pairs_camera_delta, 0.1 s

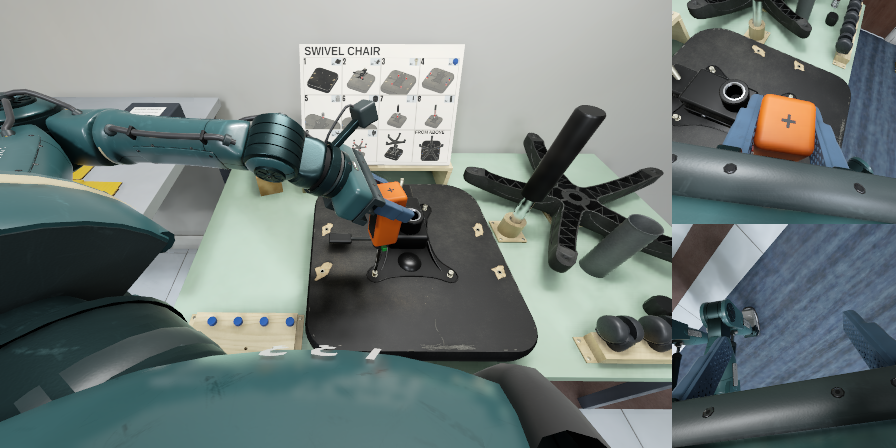R 484 298 184, -1 68 74, 85 39 -35, 110. L 96 -32 435, 80 26 55, 21 73 -65, 42. Base. Head 32 48. Camera 586, 0 -67 -74

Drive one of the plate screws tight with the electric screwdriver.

R: position x=+0 y=+0 z=+0 | L: position x=+0 y=+5 z=+5 grip=-10 | base forward=+0 left=+0 turn_left=+0.0
